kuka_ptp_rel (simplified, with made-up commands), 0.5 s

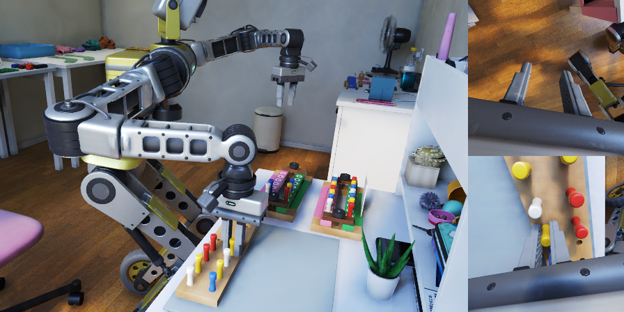R joints 111 116 -114 113 -100 89 -69, 233 -520 33, 0 0 -100, -92 38 0, 12. L joints 105 37 -92 104 104 -94 -168, 418 127 182, 0 0 -100, -83 -56 0, 39. Torso joints 227. Base. Camera 199 -1128 448, 4 94 -35, 100 -2 5

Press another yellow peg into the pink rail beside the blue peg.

R: PTP_REL {A1 3.27, A2 -0.25, A3 4.02, A4 2.02, A5 1.81, A6 7.25, A7 1.64}
R: GRIP(0.3)
L: PTP_REL {A1 -0.14, A2 0.02, A3 -0.09, A4 0.05, A5 -0.14, A6 0.14, A7 0.00}
SET_torso({t1 1.3})
